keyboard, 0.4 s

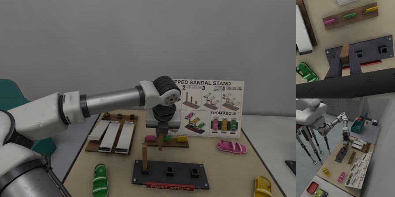R 51 414 374, 2 98 20, 100 0 -8, 15. Base. Camera 591, 0 56 83, 100 0 0

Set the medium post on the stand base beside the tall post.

> d29 f26 s54 x15
